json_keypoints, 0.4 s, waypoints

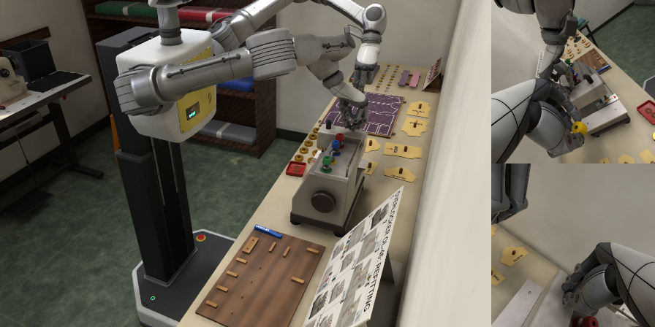R 587 157 275, 0 0 -100, 100 1 0, 2, tips 17 39 135, 27 57 137, 7 59 135, -11 45 62. L 567 322 327, 0 0 -100, -12 99 0, 13, tips 16 -35 134, 26 -67 134, 7 -61 135, -11 -47 60. Base. Camera 804 -996 894, -38 74 -55, 90 44 -4
{"right": {"points": [586.6, 157.1, 394.8, 575.8, 156.9, 274.8, 598.0, 157.0, 274.8], "thumb": [16.7, 39.4, 134.6], "index": [27.0, 56.9, 136.5], "middle": [6.6, 58.6, 135.1], "ring": [-10.7, 44.8, 61.8]}, "left": {"points": [567.5, 322.1, 447.0, 565.3, 338.3, 327.0, 569.4, 305.4, 327.1], "thumb": [15.9, -34.5, 133.8], "index": [25.6, -66.7, 134.5], "middle": [6.7, -61.2, 135.3], "ring": [-10.6, -46.8, 60.4]}, "base": [0.0, 0.0, 0.000]}

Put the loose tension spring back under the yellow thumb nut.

{"right": {"points": [578.8, 92.2, 411.2, 569.1, 91.8, 291.2, 589.1, 91.9, 291.2], "thumb": [17.7, 51.9, 130.7], "index": [24.2, 49.3, 133.9], "middle": [6.4, 54.6, 133.3], "ring": [-10.7, 46.8, 60.4]}, "left": {"points": [567.0, 321.5, 447.5, 565.6, 331.3, 327.5, 568.2, 311.3, 327.5], "thumb": [11.0, -47.6, 129.8], "index": [24.6, -59.4, 132.8], "middle": [6.4, -56.3, 133.2]}, "base": [0.0, -0.1, 0.000]}
